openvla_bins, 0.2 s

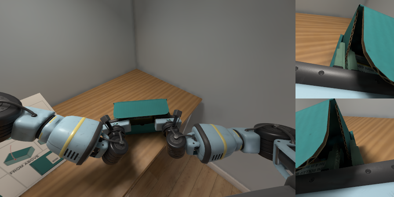R 76 58 560, -12 -52 84, 99 -3 13, 23. L -149 71 541, -18 -51 84, 98 -19 9, 2. Base. Head -8 42. Camera 1330, 0 -74 -67

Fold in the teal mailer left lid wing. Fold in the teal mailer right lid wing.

130 140 109 128 128 128 52 128 128 128 128 128 128 1 128 128 128 128 128
